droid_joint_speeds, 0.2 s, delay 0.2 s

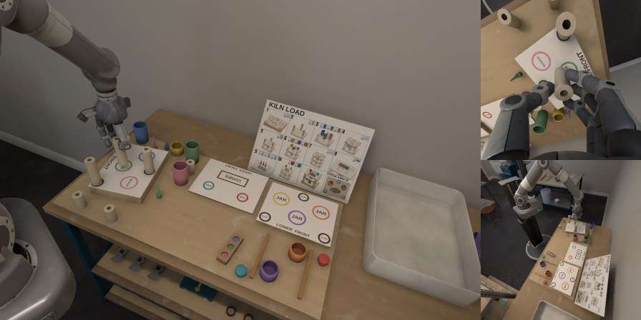R joints -54 41 -13 96 -2 51 -67, 469 406 1015, -1 -1 -100, 0 100 -1, 29, tips 0 -23 176, 30 15 176, 0 29 179, -30 16 176. Torso joints 899. Base. Camera 174 -448 1711, 54 50 -67, 73 -68 8

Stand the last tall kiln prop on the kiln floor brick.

[0.02, 0.58, 0.04, -1.06, -0.19, 0.56, 0.03, 0.91, 0.000, 0.016, -0.009, 0.000, -0.007, -0.001, 0.000, -0.004, -0.006, 0.000, -0.007, -0.001, 0.000, 0.000, 0.000, 0.00]
